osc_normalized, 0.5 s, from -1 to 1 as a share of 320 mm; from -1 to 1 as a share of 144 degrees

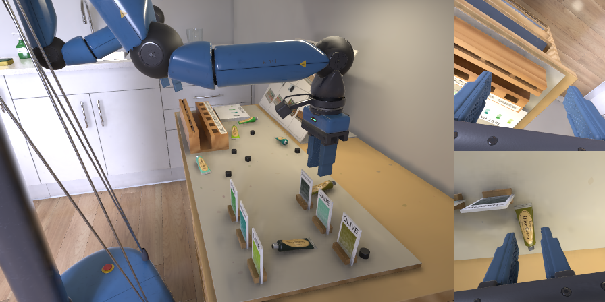R 478 -493 72, 0 0 -100, 30 95 0, 31. L 434 138 141, 17 -3 -99, 0 100 -3, 94. Base. Camera -3 -861 387, 50 75 -43, 83 -56 -3

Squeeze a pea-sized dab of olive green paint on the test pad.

[0.012, 0.050, -0.001, 0.001, -0.003, 0.003, 0.34, 0.000, 0.000, 0.000, 0.000, 0.000, 0.000, -1.00, 0.000, 0.000, 0.000]
